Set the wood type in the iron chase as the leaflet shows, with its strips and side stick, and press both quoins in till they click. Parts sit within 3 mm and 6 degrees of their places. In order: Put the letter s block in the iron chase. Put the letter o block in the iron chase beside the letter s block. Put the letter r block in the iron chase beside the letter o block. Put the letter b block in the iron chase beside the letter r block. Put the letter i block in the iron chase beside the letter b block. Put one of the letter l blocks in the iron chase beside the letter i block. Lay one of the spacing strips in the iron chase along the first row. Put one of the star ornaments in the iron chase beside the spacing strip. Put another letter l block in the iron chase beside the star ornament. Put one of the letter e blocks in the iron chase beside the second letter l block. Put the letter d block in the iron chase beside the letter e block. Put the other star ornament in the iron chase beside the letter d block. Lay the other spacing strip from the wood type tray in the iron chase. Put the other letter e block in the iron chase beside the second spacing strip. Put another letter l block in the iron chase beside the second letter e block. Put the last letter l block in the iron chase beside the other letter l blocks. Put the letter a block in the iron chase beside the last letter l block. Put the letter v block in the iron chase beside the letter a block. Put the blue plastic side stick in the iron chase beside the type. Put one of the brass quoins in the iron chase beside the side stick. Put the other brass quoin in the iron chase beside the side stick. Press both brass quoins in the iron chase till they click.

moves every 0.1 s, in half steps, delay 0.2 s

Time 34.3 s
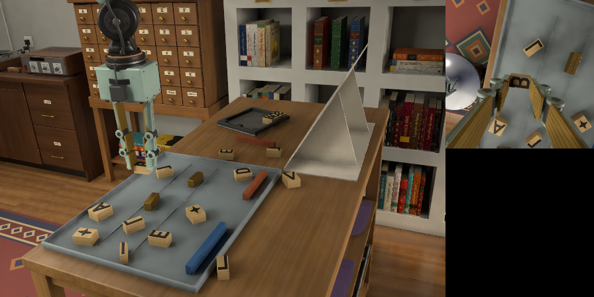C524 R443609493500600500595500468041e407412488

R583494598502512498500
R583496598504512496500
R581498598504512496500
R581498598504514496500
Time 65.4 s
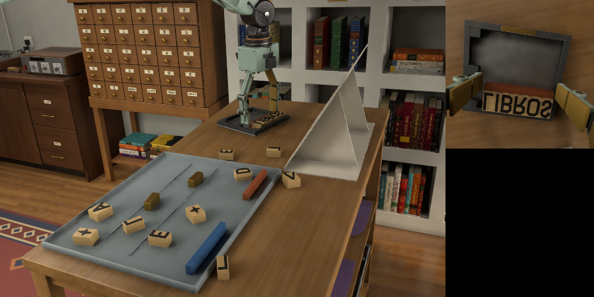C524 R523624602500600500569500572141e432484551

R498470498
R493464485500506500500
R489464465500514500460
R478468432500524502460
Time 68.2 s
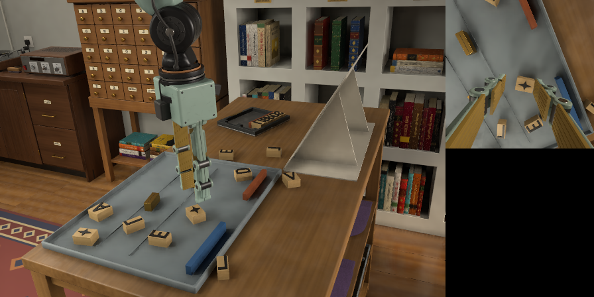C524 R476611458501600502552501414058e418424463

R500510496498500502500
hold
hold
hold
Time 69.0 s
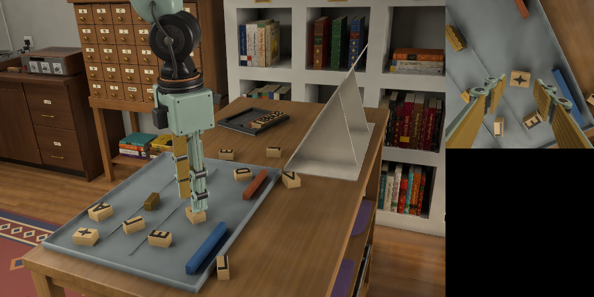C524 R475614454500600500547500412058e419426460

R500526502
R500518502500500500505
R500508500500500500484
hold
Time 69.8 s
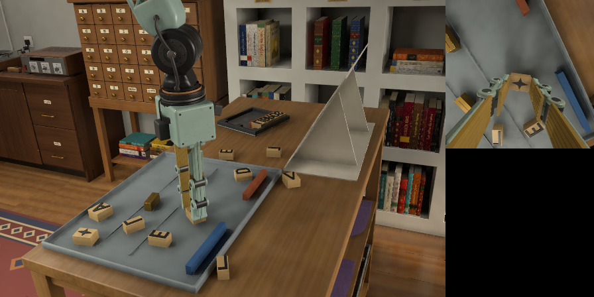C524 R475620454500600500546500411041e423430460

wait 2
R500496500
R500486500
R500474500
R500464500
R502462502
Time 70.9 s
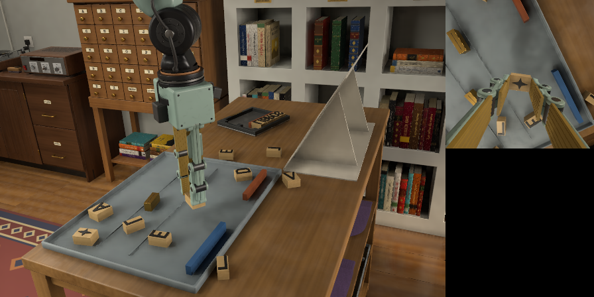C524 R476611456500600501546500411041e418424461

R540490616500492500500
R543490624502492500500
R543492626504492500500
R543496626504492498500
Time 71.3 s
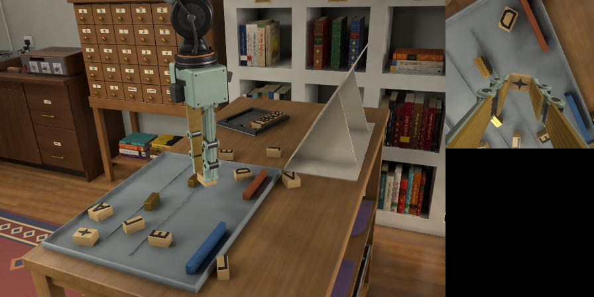C524 R482608473500600499549499413041e419424475

R543496624504492498500
R543496626504494498500
R543498626504494498500
R543502626504492496500
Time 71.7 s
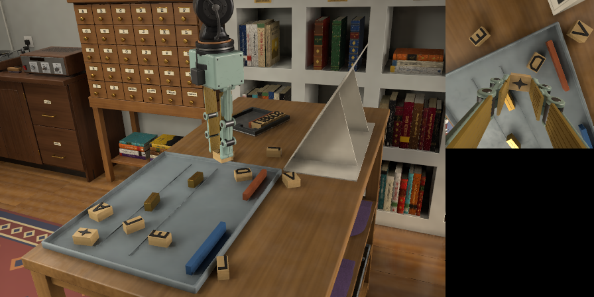C524 R492606503499600499555499416041e421428492

R543502624504492496500
R543502624502492498500
R543502624502492498500
R543504626504492498500
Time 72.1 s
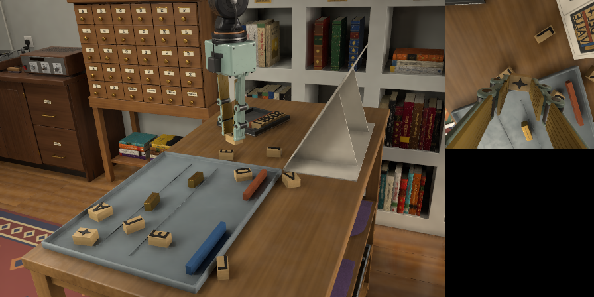C524 R500606530499600499559500419041e423434508

R543504626504492496500
R543506624504492496500
R545508625504492496500
R545508625504492496500
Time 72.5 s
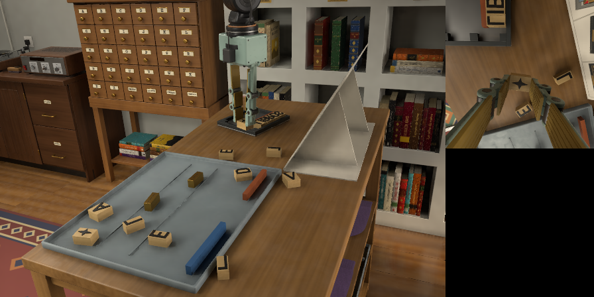C524 R509607557498600498563500423041e425445524

R543510626504494496500
R543510626504494496500
R545510625504492496500
R545512621504492496500
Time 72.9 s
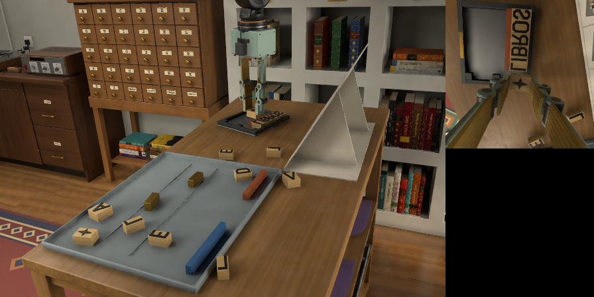C524 R518608583498600498567500426041e428460539

R538512606504494496500
R532514585504494496500
R523516558
R515516536504498496500
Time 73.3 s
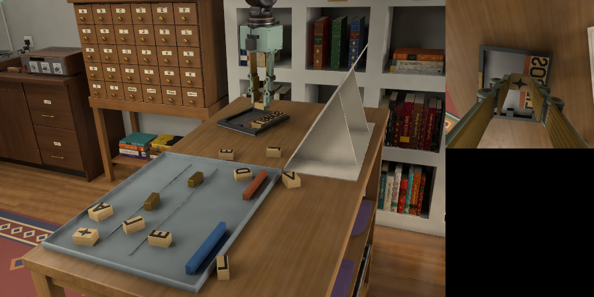C524 R526609607498600498571500429041e431483552

R509514515
R504508502
R502504498
hold
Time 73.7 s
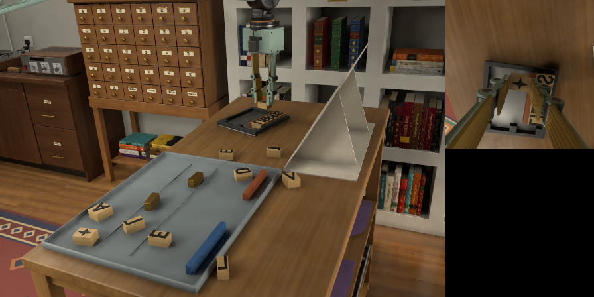C524 R528612614499600500572500431041e431494557

hold
hold
R500514500
R500526500
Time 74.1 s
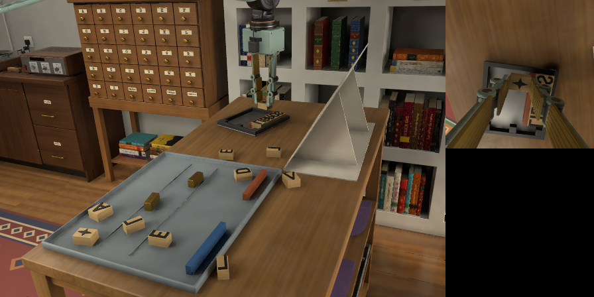C524 R528613614500600500572500431041e431493556

R500532500
R500524500
R502516502
R504510502
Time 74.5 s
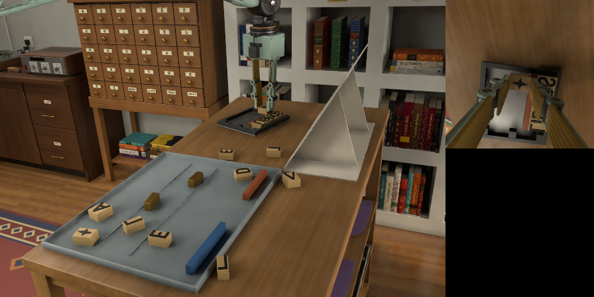C524 R528617614499600500572500431041e432496557

R504504502
R502504502
hold
hold
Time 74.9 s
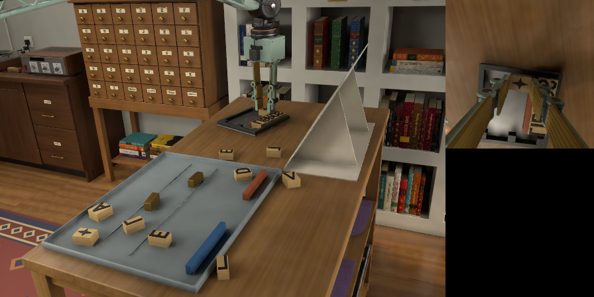C524 R529619614500600500572500431041e432499557

hold
R502500500500500500514
R502500500500500500504
hold
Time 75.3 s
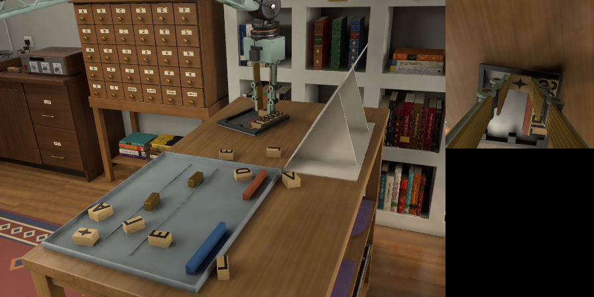C524 R529620614500600500572500431041e432499557

R500500500
R500500500
R500498500
R500490500
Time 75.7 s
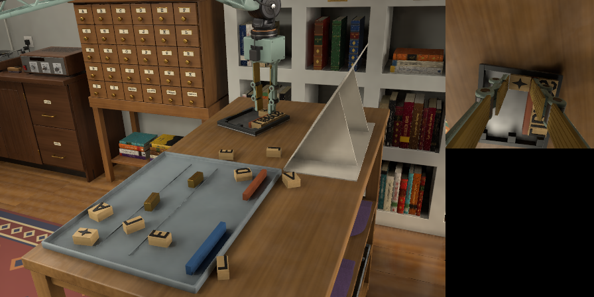C524 R529619615500600500572500431045e432499557

R500476500
R499466492500498500500
R498464478500496500500
R499470450500490500513
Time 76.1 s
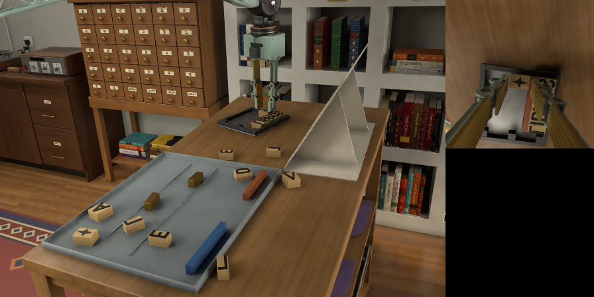C524 R529616614500600500572500431045e432497557

R500476418500484500500
R500482392500482500500
R499486379500480502500
R497490375500478502500
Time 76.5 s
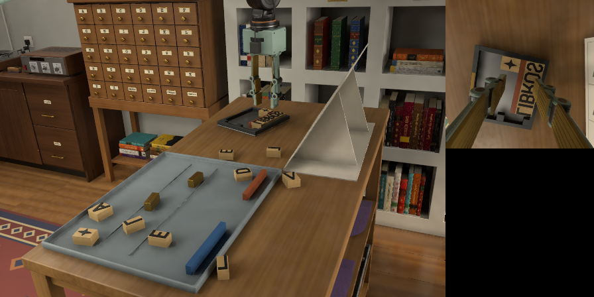C524 R529611602501600500578500437058e432484551

R497494375498478502500
R497498375498478502500
R499500375498476502500
R499504375496478502500
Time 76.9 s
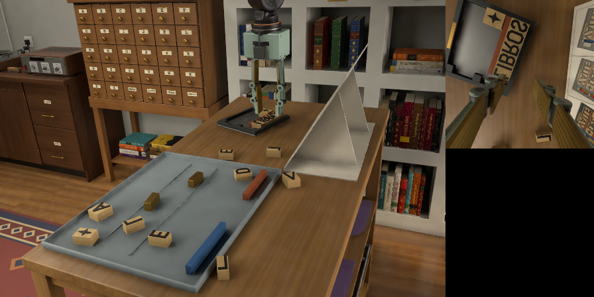C524 R529609579501600501586500449058e433468536

R497504375496478502500
R498508387498480502500
R499510403498482502500
R498514430496488502500
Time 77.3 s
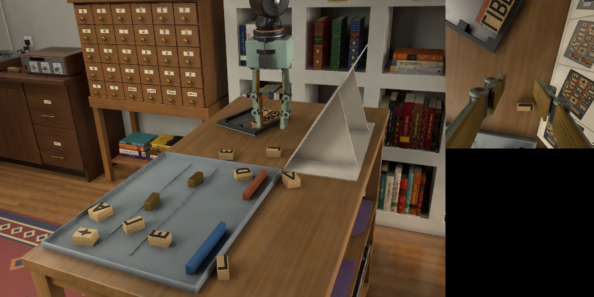C524 R528610552501600501593499464058e434459521

R500518456496492502500
R500516478
R501514492
R500508498
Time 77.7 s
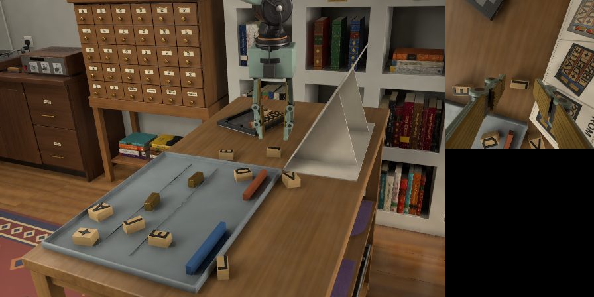C524 R528612536500600501597500474058e436457512

R500502500
hold
hold
hold
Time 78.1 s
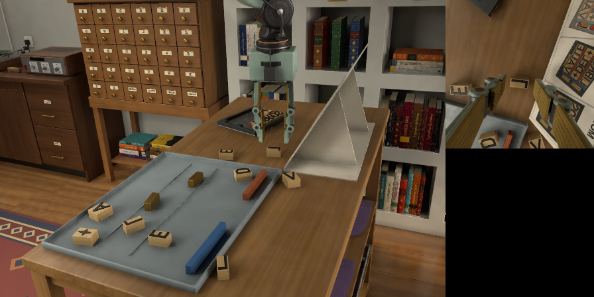C524 R528614535500600500597500474058e437459512

R500514502500498500500
R500526502500496500495
R500536500
R500532500
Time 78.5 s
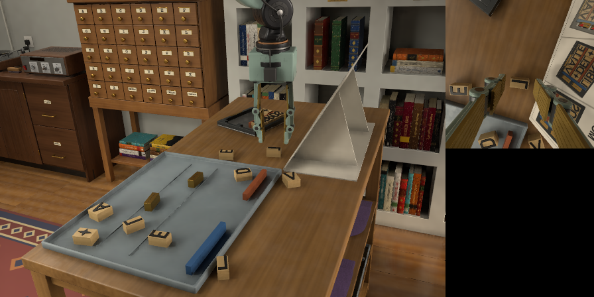C524 R528615535500600500597500475058e437459512

R500520500500500500505
R500510500500500500490
R500500500500500500484
hold
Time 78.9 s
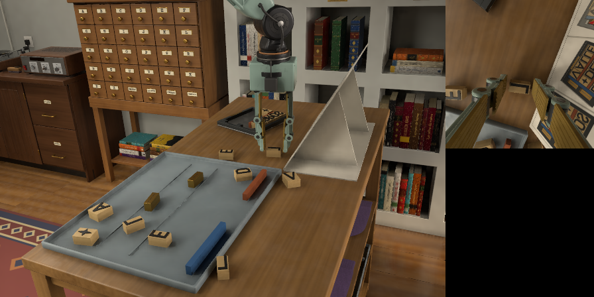C524 R528622535500600500597500476050e439463512

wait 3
R500496500
R500486500
R500474500
R500464500
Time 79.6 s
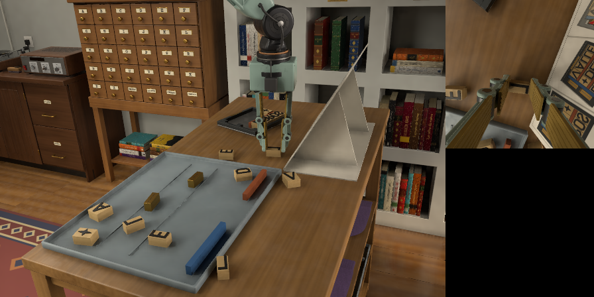C524 R528621535500600500597500476041e439463512

R500462500500502500500
R499466506500510500500
R499474516500522502500
R497482532500544502500
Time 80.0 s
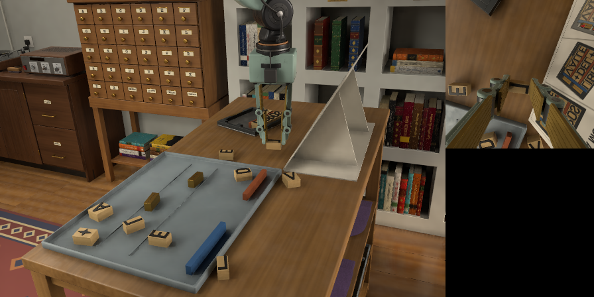C524 R528615535500600500597500476041e437459512

R496486544500562500500
R495490552500572500500
R497492552500576500500
R497492554500578500500
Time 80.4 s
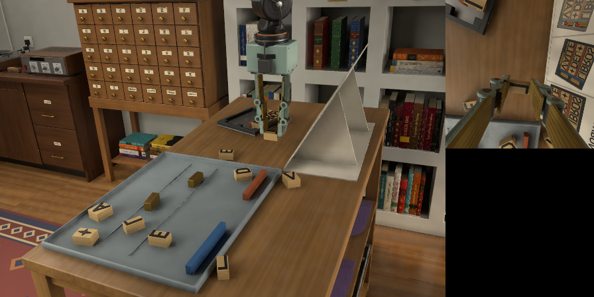C524 R528610541500600500585500448041e435457515

R495494554500578500500
R495494554502576500500
R495498554502576500500
R493498554502578500500
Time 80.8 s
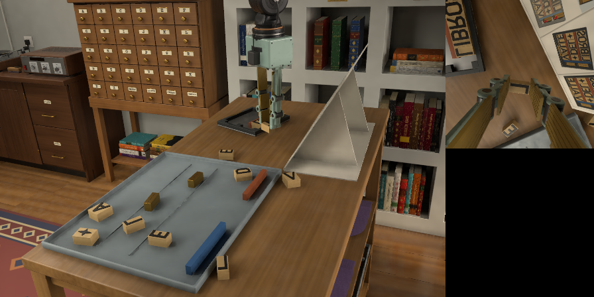C524 R527609551500600500549500413041e434458522

R495498552500578500500
R495496554500578500500
R495498554502578498500
R495500554502576498500
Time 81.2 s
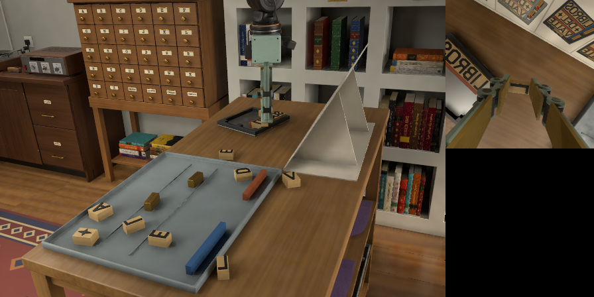C524 R526608564500600500487500401041e433460528

R495502554502576500500
R495504554500578500500
R495504552500578500500
R495502554502578498500
